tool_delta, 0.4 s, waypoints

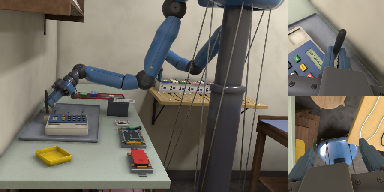R 90 305 2006, 0 100 0, 83 0 56, 94. L -398 340 1299, -46 58 -67, -79 7 60, 12. Base. Camera 441, 2 21 98, 100 -8 0

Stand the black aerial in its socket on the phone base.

R500500500 L493511496494506495496 B500500500
